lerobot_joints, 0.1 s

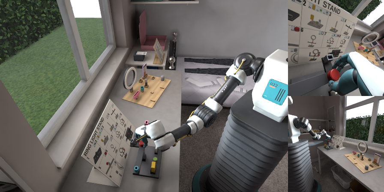R joints 45 4 57 -34 -101 85, 564 -376 180, 0 1 -100, -9 -100 -1, 32, tips 15 24 124, 24 71 125, 6 71 125, -10 43 56, -22 42 51. Torso joints 451. Base. Camera 926 124 1002, -48 -61 -63, -76 64 -4
{"j1.pos": 44.7, "j2.pos": 4.3, "j3.pos": 56.8, "j4.pos": -34.5, "j5.pos": -100.9, "j6.pos": 85.5, "grip.pos": 33, "thumb_x.pos": 15.2, "thumb_y.pos": 23.7, "thumb_z.pos": 123.9, "index_x.pos": 23.8, "index_y.pos": 70.7, "index_z.pos": 125.1, "middle_x.pos": 5.5, "middle_y.pos": 70.6, "middle_z.pos": 125.0, "ring_x.pos": -9.6, "ring_y.pos": 42.7, "ring_z.pos": 56.2, "little_x.pos": -21.9, "little_y.pos": 41.7, "little_z.pos": 51.3, "t1.pos": 450.8, "forward.pos": 0.0, "left.pos": 0.0, "turn_left.pos": 0.0}

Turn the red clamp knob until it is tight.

{"j1.pos": 36.3, "j2.pos": 6.4, "j3.pos": 72.5, "j4.pos": -28.3, "j5.pos": -92.6, "j6.pos": 61.3, "grip.pos": 33, "thumb_x.pos": 14.9, "thumb_y.pos": 23.4, "thumb_z.pos": 123.9, "index_x.pos": 24.0, "index_y.pos": 69.8, "index_z.pos": 125.0, "middle_x.pos": 5.5, "middle_y.pos": 70.6, "middle_z.pos": 124.9, "ring_x.pos": -9.8, "ring_y.pos": 42.3, "ring_z.pos": 56.4, "little_x.pos": -21.3, "little_y.pos": 41.0, "little_z.pos": 51.8, "t1.pos": 450.8, "forward.pos": 0.1, "left.pos": 0.0, "turn_left.pos": 0.0}
